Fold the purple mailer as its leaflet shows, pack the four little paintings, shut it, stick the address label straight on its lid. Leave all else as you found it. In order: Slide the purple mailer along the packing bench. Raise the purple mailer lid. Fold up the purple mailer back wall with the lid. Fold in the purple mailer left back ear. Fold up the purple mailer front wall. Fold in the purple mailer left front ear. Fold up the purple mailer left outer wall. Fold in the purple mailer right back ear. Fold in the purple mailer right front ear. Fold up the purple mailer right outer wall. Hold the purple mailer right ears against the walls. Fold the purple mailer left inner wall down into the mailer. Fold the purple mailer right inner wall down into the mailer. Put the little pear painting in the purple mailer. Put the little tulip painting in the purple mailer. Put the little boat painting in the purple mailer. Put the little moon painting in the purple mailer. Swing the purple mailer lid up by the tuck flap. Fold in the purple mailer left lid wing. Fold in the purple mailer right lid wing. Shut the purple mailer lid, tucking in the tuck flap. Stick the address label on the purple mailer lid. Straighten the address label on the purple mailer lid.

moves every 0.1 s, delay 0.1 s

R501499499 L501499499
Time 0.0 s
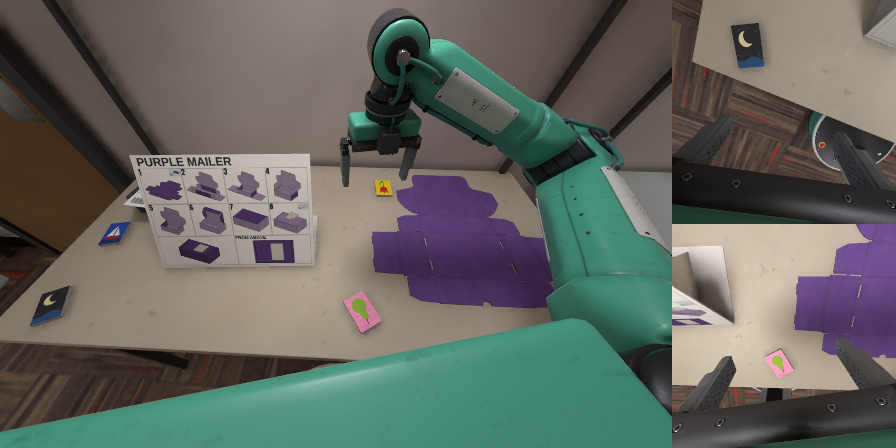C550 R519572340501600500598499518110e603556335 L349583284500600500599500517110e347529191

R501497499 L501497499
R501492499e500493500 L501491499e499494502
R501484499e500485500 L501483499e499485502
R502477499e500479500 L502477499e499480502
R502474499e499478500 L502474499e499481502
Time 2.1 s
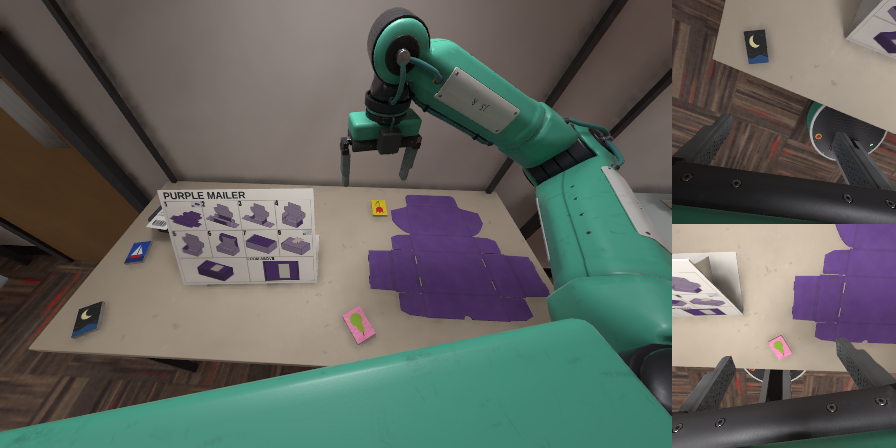C550 R519571340501600500598499518110e603556335 L349583284500600500599500517110e347529191

B489488496
B482481493
B477475491
B472470489
B467465487
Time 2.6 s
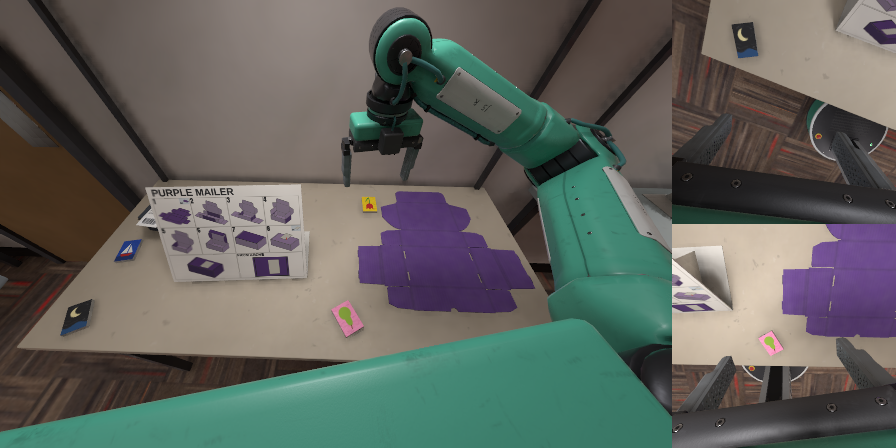C550 R520571339501600500598499518110e604556334 L350583284500600500599500517110e348528190

B462460485
B459456484
B456453483
B454451482
B452450481
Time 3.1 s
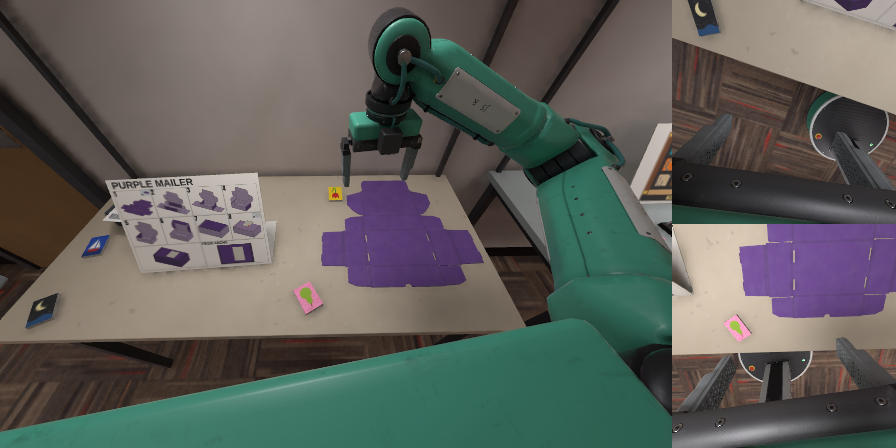C550 R519571340501600500598499518110e604556335 L349583284500600500599500517110e347529191

B451449481
B452449481
B453449481
B454451482
B457454483
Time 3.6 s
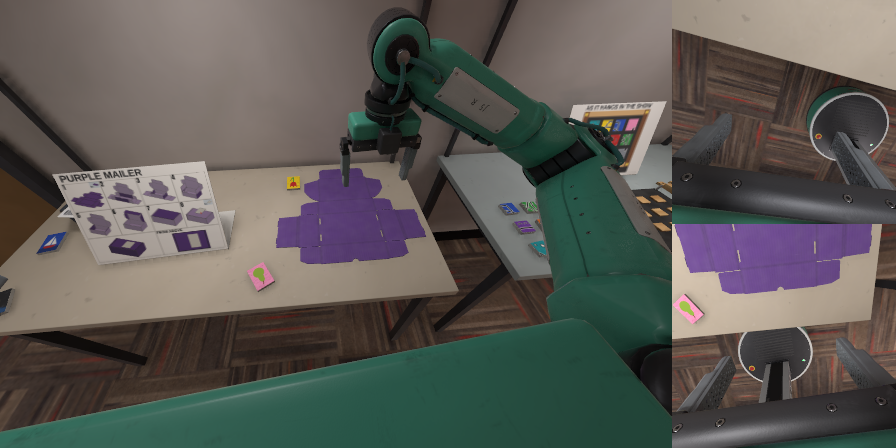C550 R519571340501600500598499518110e603556335 L349583284500600500599500517110e347529191

B460457484
B464462486
B468466487
B473471489
B478477492
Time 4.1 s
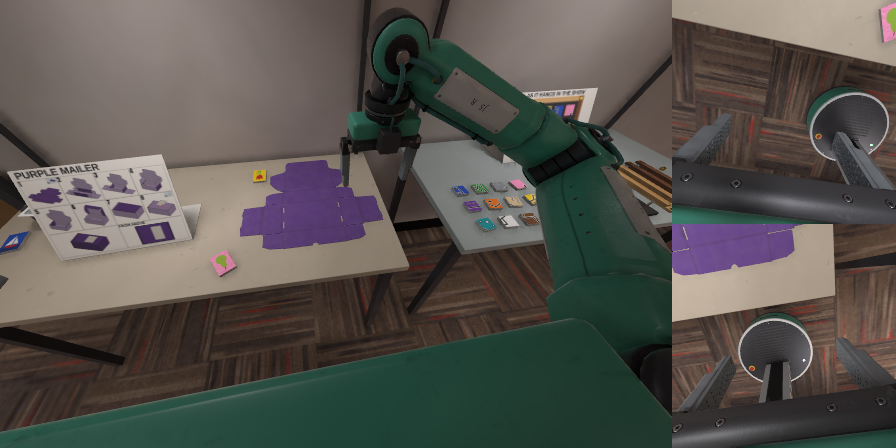C550 R519571340500600500598500518110e602556335 L349582285499600500599501517110e346529192

B484483494
B490489496
hold
hold
hold
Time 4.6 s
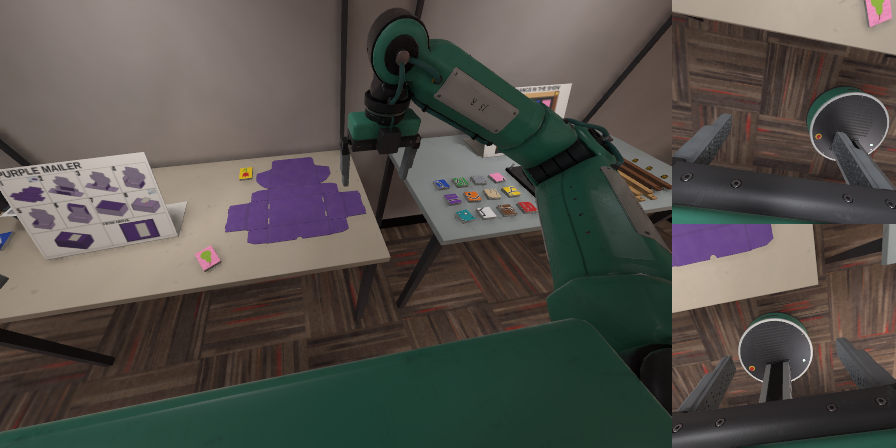C550 R519571340500600500598500518110e602556336 L349582285499600500599501517110e346529192

R500499498
R500499497499501502500
R496501496497503504500
R489503496495504505500e498503501
R482504495493506507500e496504502 Le499501502
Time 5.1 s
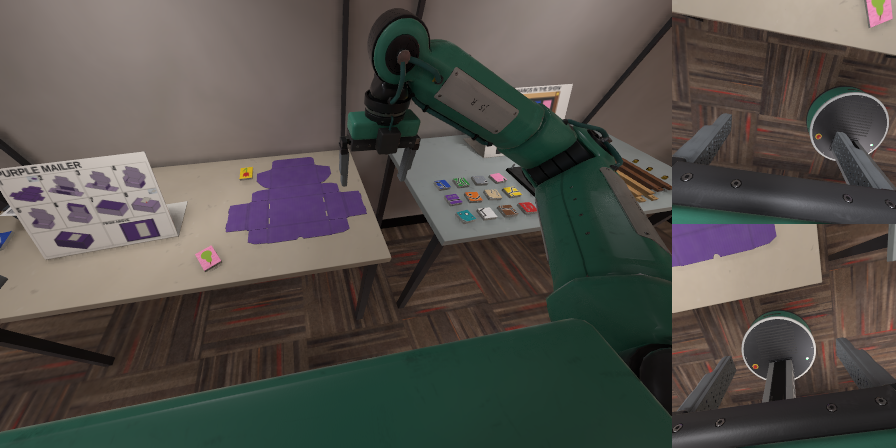C550 R518572339498600498599502515110e603557335 L349582284500600500599500517110e347529191

R477504494491508509500e496506502
R473504492488511511500e495509502
R468501491485513513500e495509502
R465501490481515514500e494514502
R460497491478518515500e492517502
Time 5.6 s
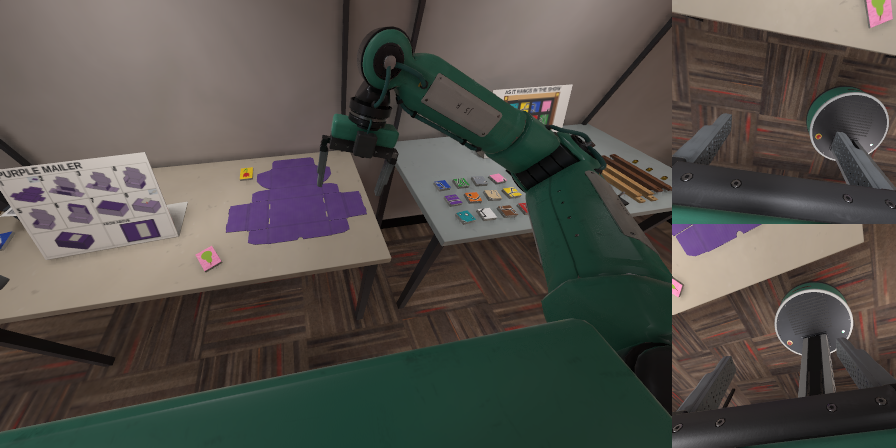C550 R504574336479596480598520496110e600560336 L349583284500600500599500517110e347528191

R456493493475521515500e492515502
R454489495471523515500e490516502
R453485500467525514500e489519502
R452480506463527514500e488520501
R453477514459528513500e489522500
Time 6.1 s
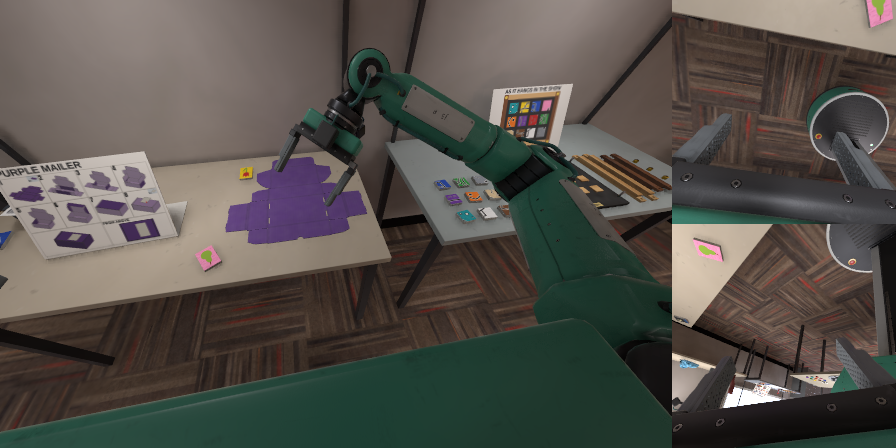C550 R480570333444569454579529446110e595568337 L349582284500600500599500517110e347528191

R455475525455529512500e487522500
R458476536451529511500e487524499
R463479548448529510500e486524498
R469485559445529510500e486525497
R476495570443529510500e486526496
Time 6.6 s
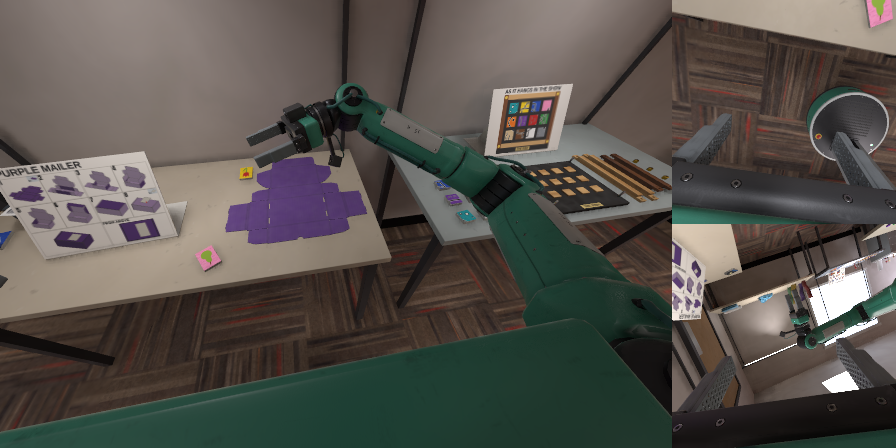C550 R456558349410514458537473411110e588579337 L349583284500600500599500517110e347528191

R484508578441528510500e486526495
R492521583440528511500
R500534584440528512500
R508547583441529513500
R514556577443529514500
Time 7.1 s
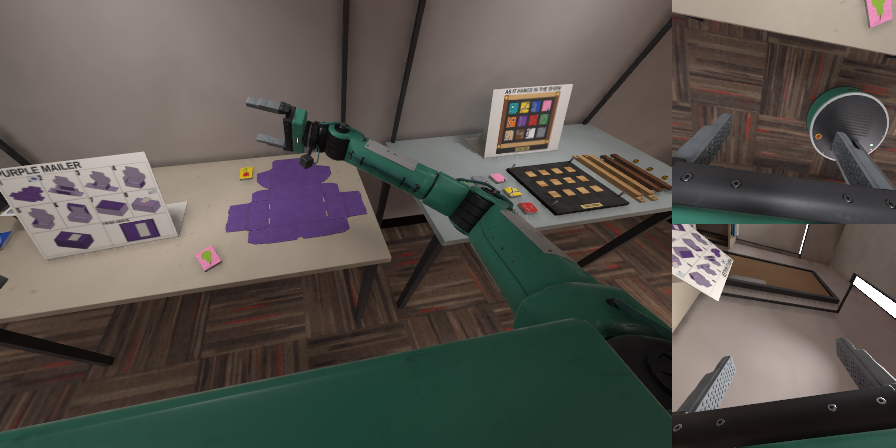C550 R447565390403480516515405473110e580591335 L349583284500600500599500517110e347528191

R518561567446528514500
R520561557450528515500
R520557546455529514500e476512497
R518552534459528513500e475507499
R516544524463527513500e474502501
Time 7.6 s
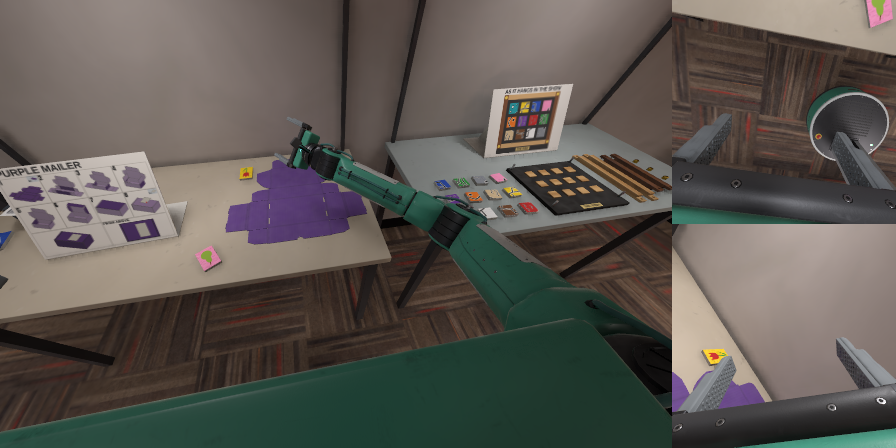C550 R454596424430504571545425548110e570600332 L349583284500600500599500517110e347528191

R512539514466525511500e472500501
R508532506469523510500e471498501
R504527499471521509500e472496501
R502524493474519507500e473495502
R501521489477517505500e475494501
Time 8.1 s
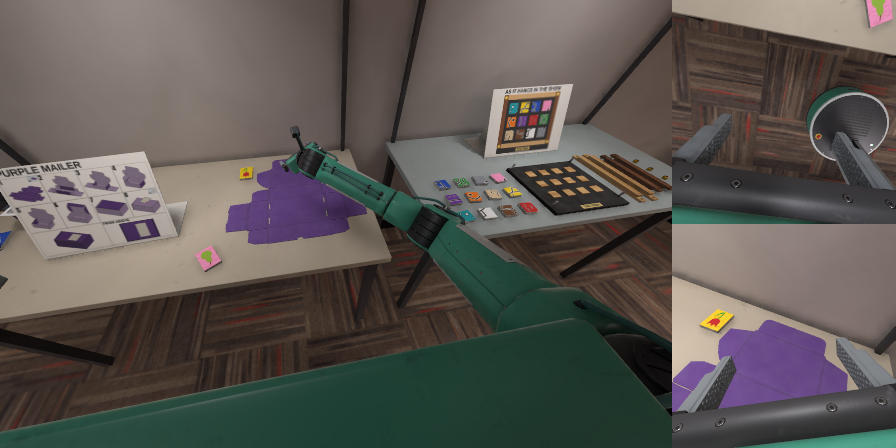C550 R459617432461542582580472553110e557601332 L349583284500600500599500517110e347528191

R500517486479515504500e477494500
R498514485482512503500e479494500
R498512484484510502500e482495500
R499509486487509502500e485495500
R499507487490507501500
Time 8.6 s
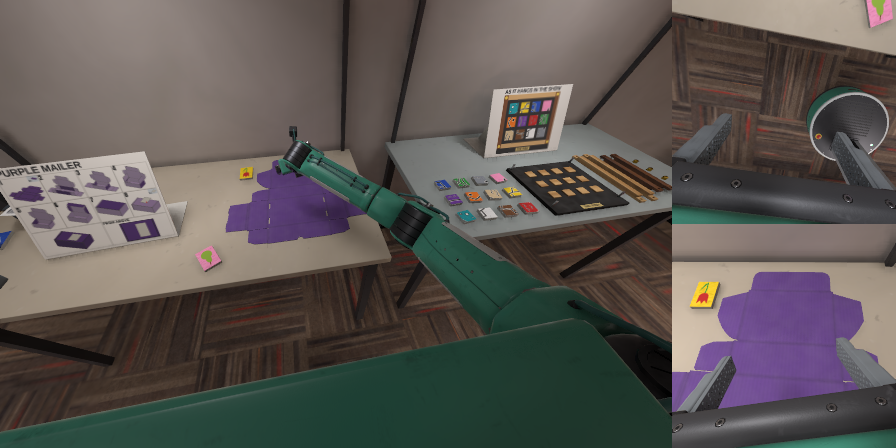C550 R459627425477569569593495536110e547599332 L349583284500600500599500517110e347528191

R500504490492505501500
R500502493495503500500
R500500497498502500500
hold
hold
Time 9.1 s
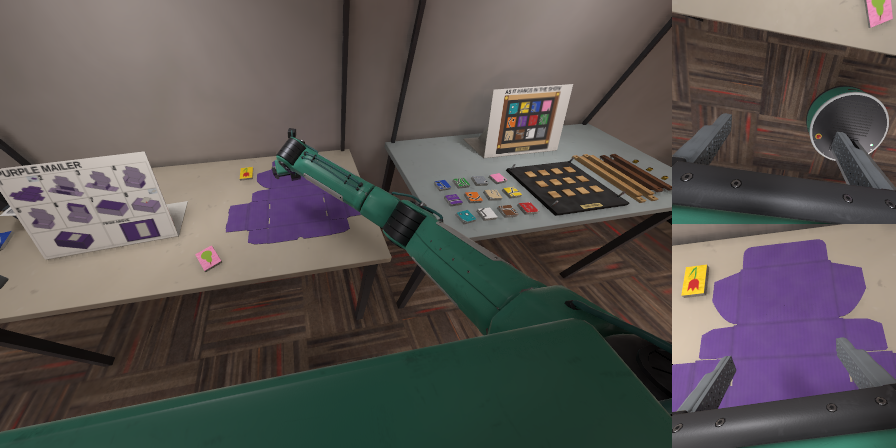C550 R458630421482577562596500528110e543598332 L349583284500600500599500517110e347528191

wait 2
R502499499
R503498498
R503498497
hold
R502499499
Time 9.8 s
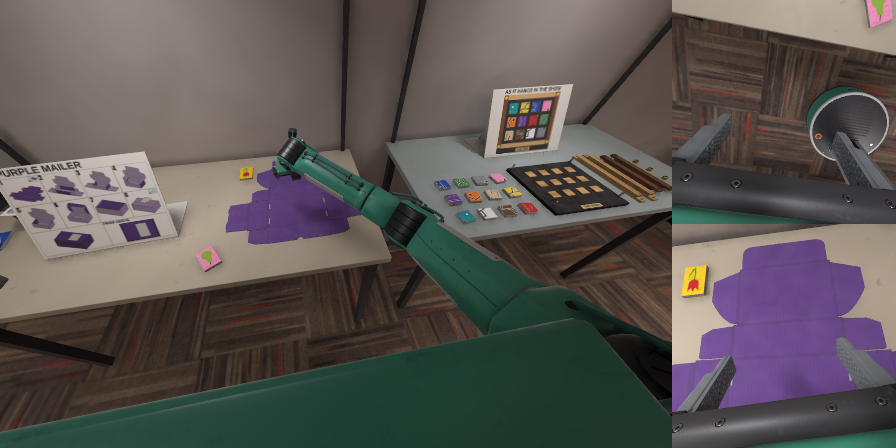C550 R458629420482577562596500528110e544598332 L349583284500600500599500517110e347528191

hold
hold
L508504505497495496460
L514510512494489491460
L515513516493487489460
R500499500 L515512516494487489460
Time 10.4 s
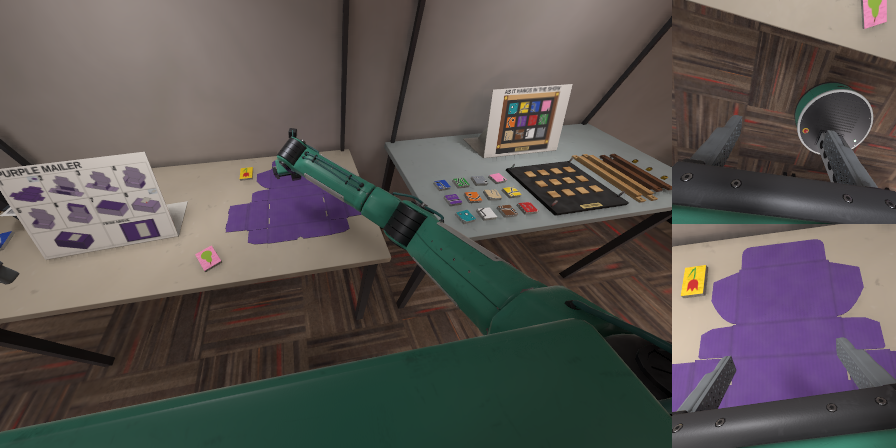C550 R458629420482577562596500528110e544598332 L353586288509600495596493528078e344533196

L516511514494487489460
L517510514494487489460
L517511515493487489460
L516511516493487489500
L516511516494487489460
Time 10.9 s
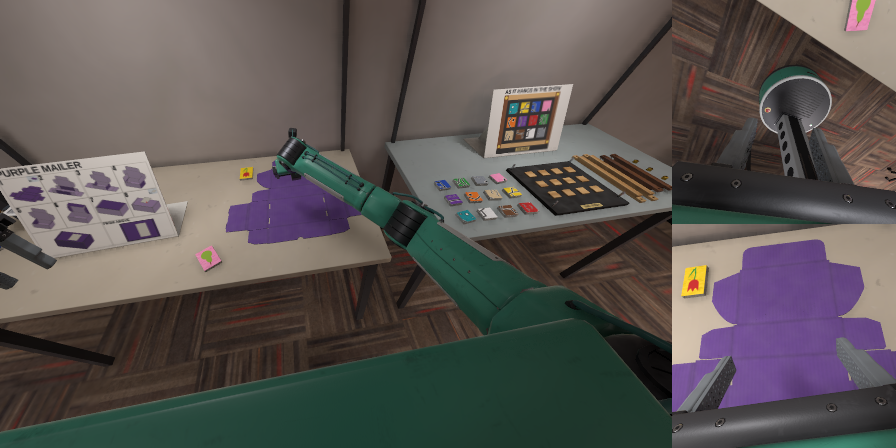C550 R458629420482577562596500528110e544598332 L361592297531594488583479552047e339555210

L516511516494487489464
L517510516494487489500
L516510517494487489500
L516510517493487489500
L516510517493487489500
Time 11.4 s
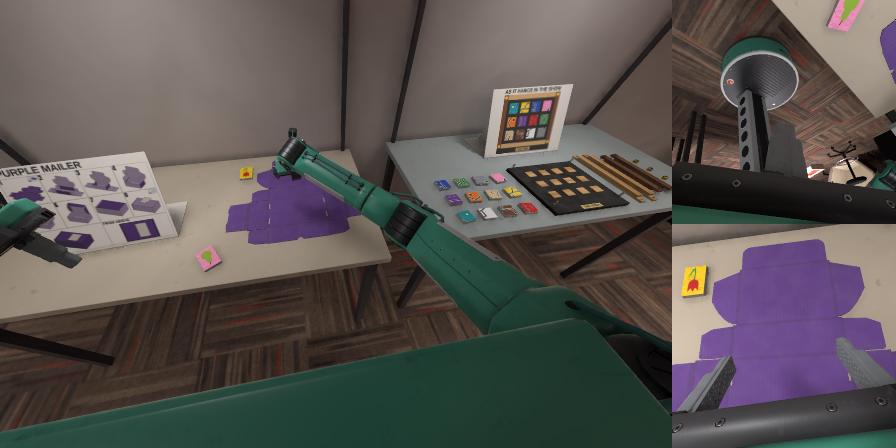C550 R459629420482577562596500528110e544598332 L369599306553584488562471573000e340571221

L515510517494487489500
L515510516494487489500
L516510517494487489500
L515509517494487489500
L515509518494487489500
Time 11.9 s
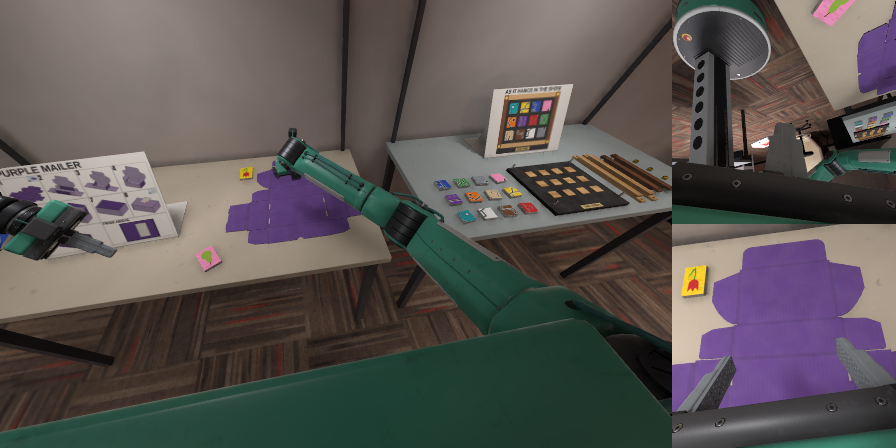C550 R458629420482577562596500528110e544598332 L376605316572569494536470588000e342581227

L515509518494487489500
L515510518494487489500
L514510518494487489500
L514509518494487489500
R501502499500500500480 L514509518494487489500
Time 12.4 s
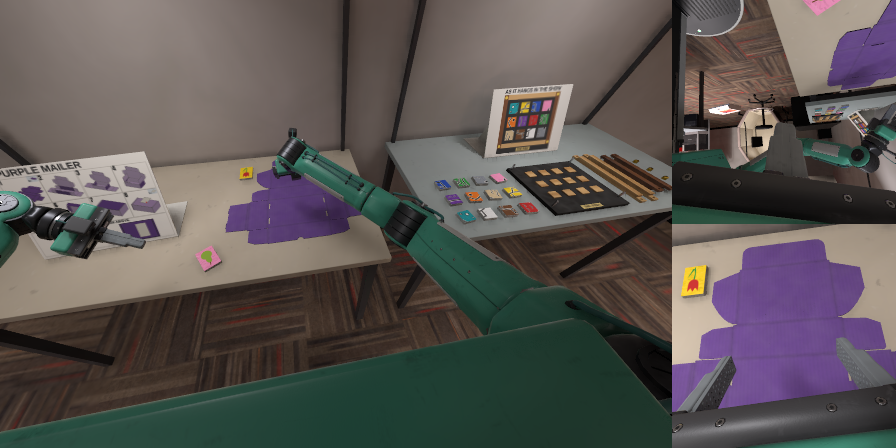C550 R458629420482577562596500528110e544598332 L384610327585552506508477597000e345589230

R501517499 L514510519493486489500
R501533499 L513509519493486489500
R502541499 L513509519494487489500
R501541499 L513509519494487489500
R501541499500499500500e492509493 L514510518494487488500
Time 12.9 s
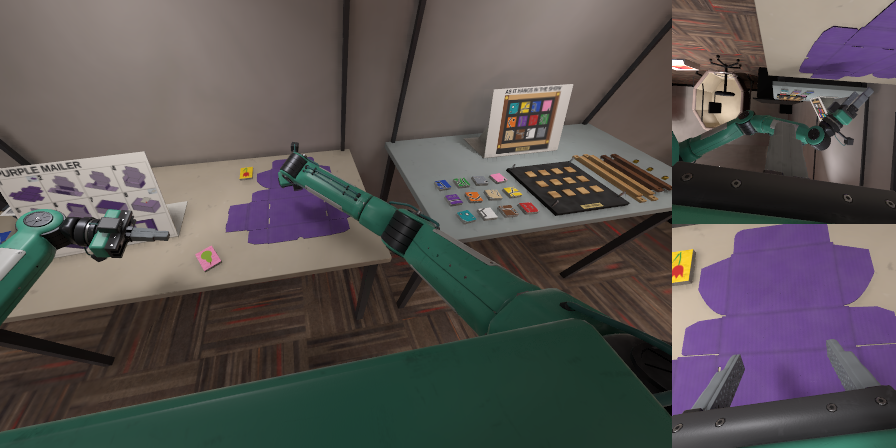C550 R459643420482577562596500528090e543602329 L390616337591535522480490597000e349597232

R501538499e491507494 L512509517494487489500
R502523499e493504496 L507505511496492494500
R501507498
hold
hold
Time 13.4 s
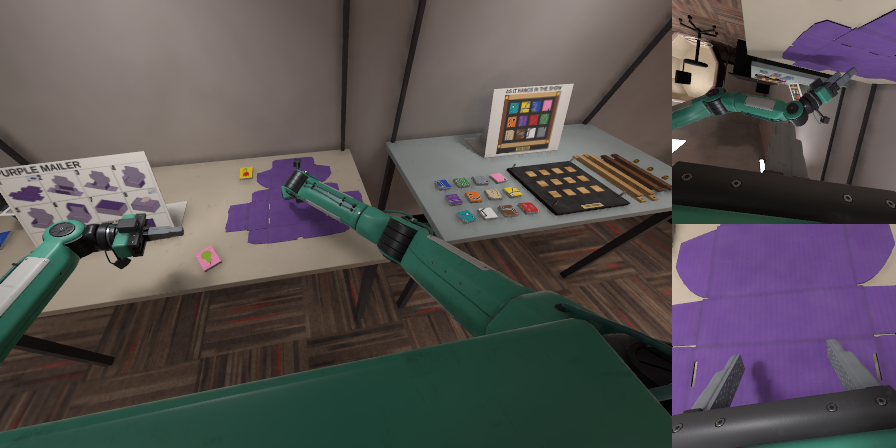C550 R458657420482577561596500529090e540606326 L394619344591526533466501594000e352603232

hold
hold
L502498499
L504498498
hold
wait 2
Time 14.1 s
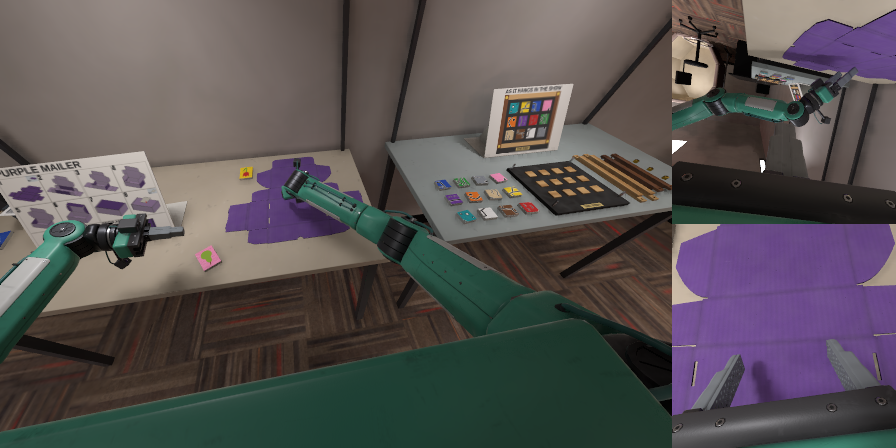C550 R458656420482577561596500529090e540606326 L394619343591526533466500594000e352603232

R500502499
R497510499
R495517498
R497517498
R500514499
R502511499
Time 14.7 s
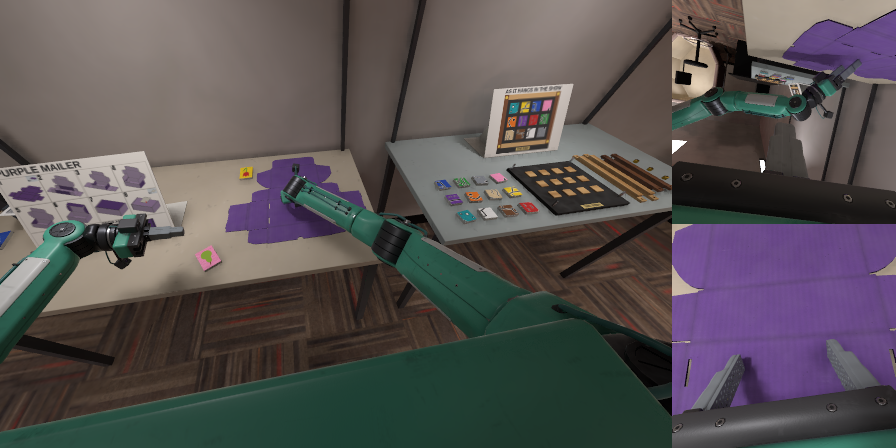C550 R457662420481577561596500529090e537607325 L394619343591526533466500594000e352603232

R502512499
hold
R502513499 L500500501
hold
R502512499
hold
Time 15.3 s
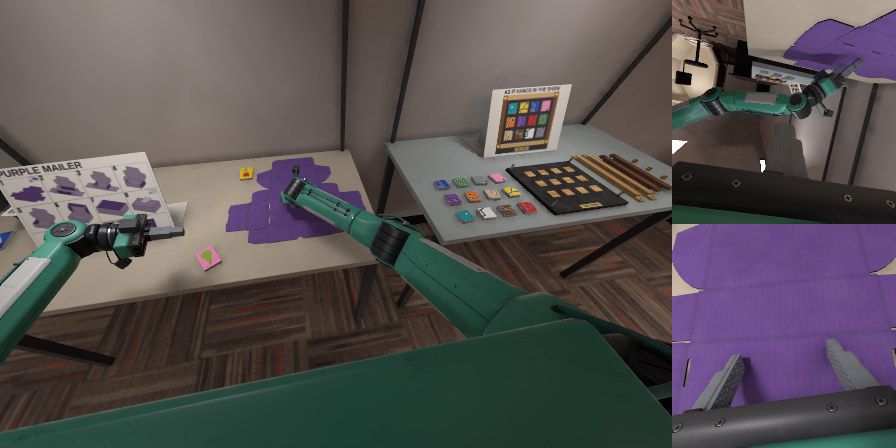C550 R456663421481576562596500529090e535607326 L394619344591526533466500594000e352604233

R502511499
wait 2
R503511498
R504511495
R507511490
R511511481
R515511475
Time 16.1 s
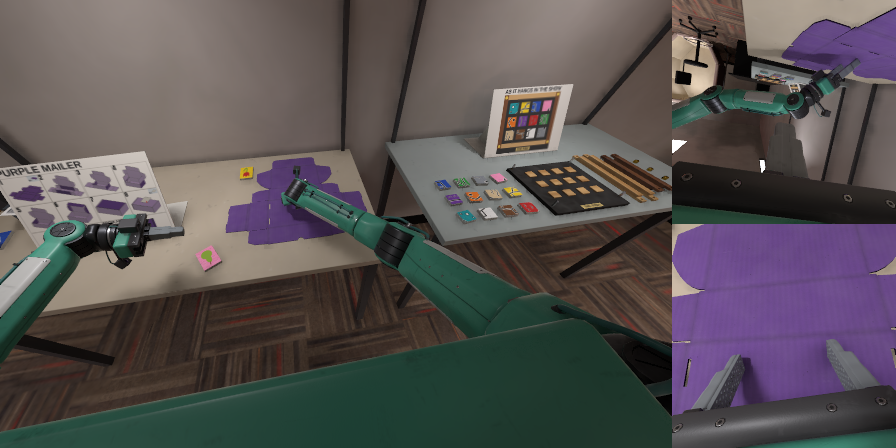C550 R457662419480575563596500529090e539609325 L394619344591526533466500594000e352603232

R518511471
R519511469
R519512468
R518513468
R516513468
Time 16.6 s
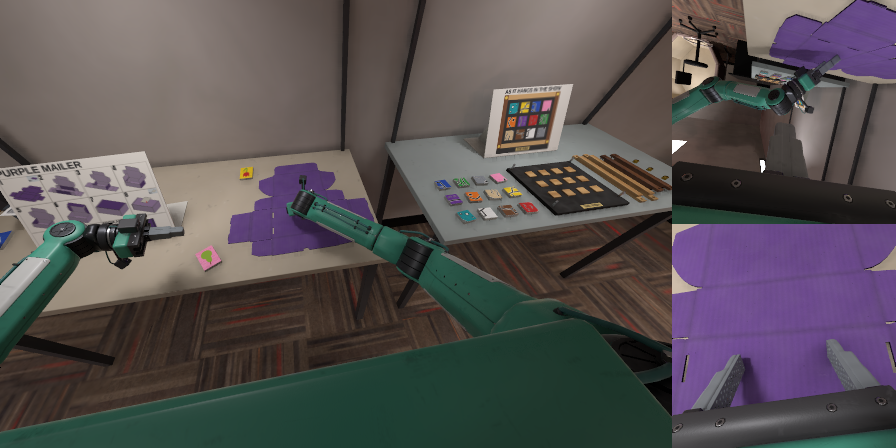C550 R464662405480575563596501529090e553618321 L394619344591526533466500594000e352603232

R515513467
R515513466
R514514466
R513514465
R512513464
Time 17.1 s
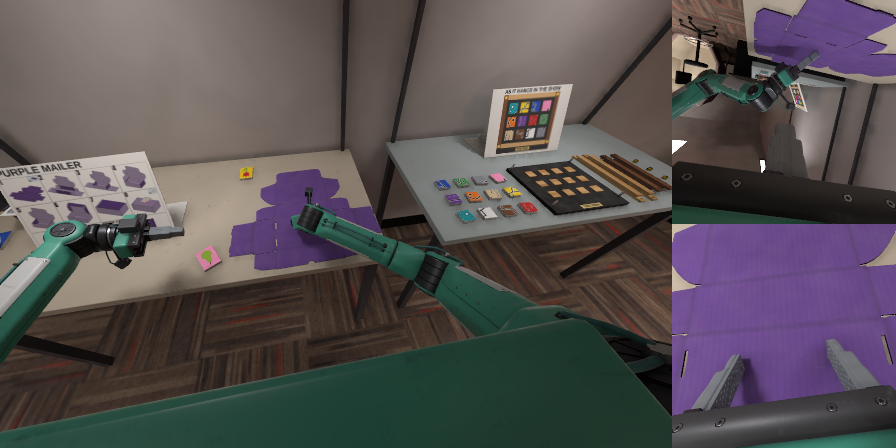C550 R470662390480574564596501529090e564625315 L394619344591526533466500594000e352603233

R512513464
R511513464
R511513464
R510512464
R510512464
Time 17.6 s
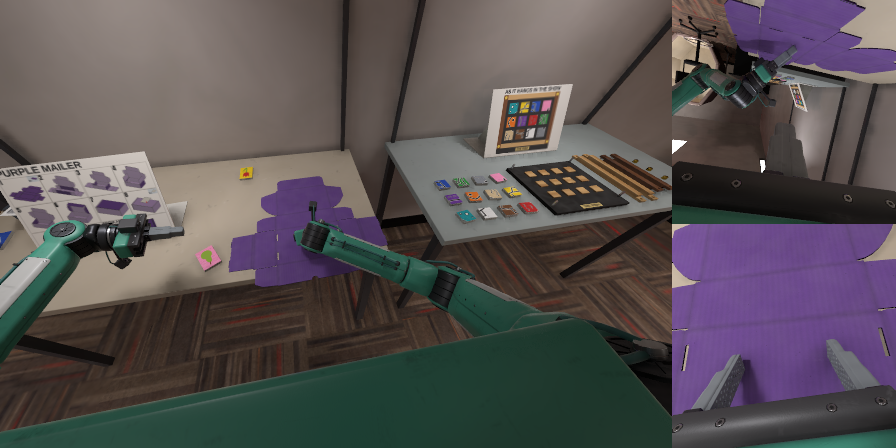C550 R475662374480574564596501529090e572631308 L394619344591526533466500594000e352603233

R510512464
R510512466
R509512469
R508513474
R506512481
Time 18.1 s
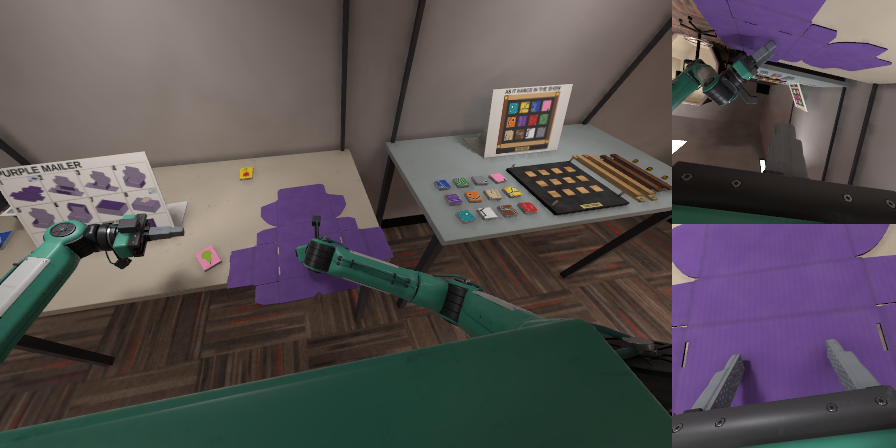C550 R478662359480574564596501529090e578635301 L394619344591526533466500594000e352603233

R504512488
R503510492
R503510495496499498500
hold
hold
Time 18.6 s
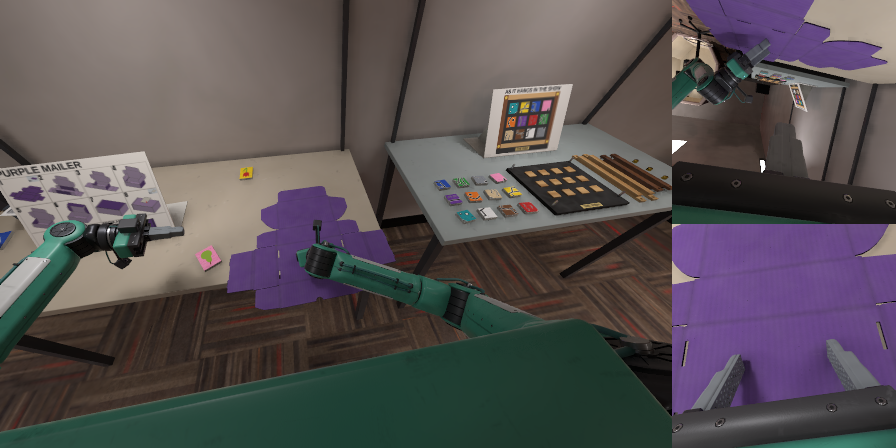C550 R479662357480575564596501529090e579636299 L394619344591526533466500594000e352603233

hold
Le507510502
Le514521503
Le517526504
Le519526505
Le518524506
